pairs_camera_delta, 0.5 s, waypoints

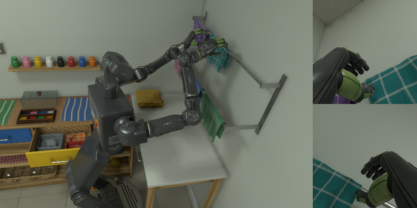R 349 -299 1243, 86 9 50, 36 -80 -48, 37, tips 15 21 124, 21 73 125, 4 73 125, -13 73 122, -28 75 109. L 307 -413 1425, 100 -4 2, 2 80 61, 35, tips 15 -22 125, 21 -72 126, 4 -72 125, -13 -72 122, -28 -75 109. Base. Camera 1383, 10 -79 -60

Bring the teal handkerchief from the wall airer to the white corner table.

R: position x=+9 y=+1 z=+8 rotation rx=+0.4 ry=+0.5 rz=-0.6 grip=-1 thumb thumb_x=+0 thumb_y=+0 thumb_z=+0 index index_x=+0 index_y=+0 index_z=+0 middle middle_x=+0 middle_y=+1 middle_z=+0 ring ring_x=+0 ring_y=+1 ring_z=+0 little little_x=+0 little_y=+1 little_z=+0 | L: position x=+12 y=-1 z=+1 rotation rx=+0.2 ry=+0.5 rz=-0.7 grip=+1 thumb thumb_x=+0 thumb_y=-1 thumb_z=+0 index index_x=+0 index_y=+1 index_z=+0 middle middle_x=+0 middle_y=+1 middle_z=+0 ring ring_x=+0 ring_y=+1 ring_z=+0 little little_x=+0 little_y=+0 little_z=+0 | base forward=+0 left=+0 turn_left=+0.0
